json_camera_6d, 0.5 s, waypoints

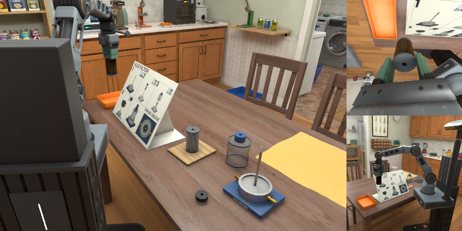R -309 -297 1269, -1 89 45, 71 32 -62, 52. Base. Camera 1358, 0 -90 -45
{"arm": {"position": [-0.309, -0.297, 1.269], "rotation": [0.701, -0.314, 0.640, 0.713, 0.318, -0.625], "gripper": 0.052}, "base": [0.000, 0.000, 0.000]}

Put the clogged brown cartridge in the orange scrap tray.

{"arm": {"position": [-0.352, -0.265, 1.378], "rotation": [0.610, -0.357, 0.707, 0.792, 0.282, -0.541], "gripper": 0.043}, "base": [0.000, 0.000, 0.000]}
